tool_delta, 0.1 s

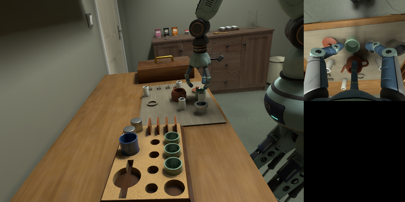R 187 355 919, -1 100 0, -59 0 -81, 62, tips 0 -39 147, 34 20 147, -33 19 147. Base. Camera 437, -4 41 91, 99 11 0

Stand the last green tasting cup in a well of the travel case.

R498494507501500500501i500499500m500500500 B500500500
